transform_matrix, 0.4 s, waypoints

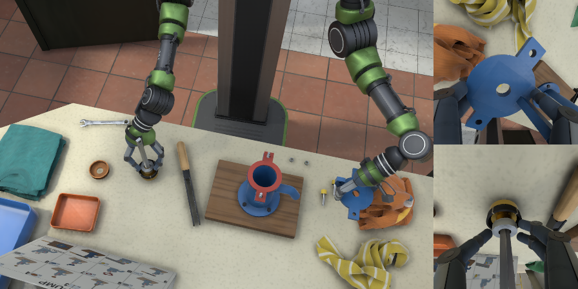R 528 -242 57, 43 17 -89, -36 93 1, 41, tips 0 -31 144, 12 29 147, -12 25 146. L 551 370 161, 12 -17 -98, 48 -85 20, 66, tips 0 43 143, 12 -41 145, -12 -39 145. Camera 1038 64 1277, -45 -8 -89, -18 98 1
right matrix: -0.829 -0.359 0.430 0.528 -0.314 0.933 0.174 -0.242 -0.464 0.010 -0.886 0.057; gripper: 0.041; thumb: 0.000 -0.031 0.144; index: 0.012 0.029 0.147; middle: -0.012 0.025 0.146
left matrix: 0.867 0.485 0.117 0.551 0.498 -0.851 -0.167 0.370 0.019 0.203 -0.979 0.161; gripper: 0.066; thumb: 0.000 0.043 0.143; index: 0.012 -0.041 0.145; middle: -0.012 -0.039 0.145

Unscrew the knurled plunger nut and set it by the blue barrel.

right matrix: -0.741 0.541 0.398 0.532 0.478 0.841 -0.254 -0.241 -0.473 0.002 -0.881 0.058; gripper: 0.044; thumb: 0.000 -0.031 0.145; index: 0.012 0.031 0.147; middle: -0.012 0.029 0.146
left matrix: 0.867 0.484 0.118 0.551 0.498 -0.851 -0.167 0.370 0.020 0.204 -0.979 0.162; gripper: 0.051; thumb: 0.000 0.014 0.136; index: 0.012 -0.021 0.143; middle: -0.012 -0.023 0.143
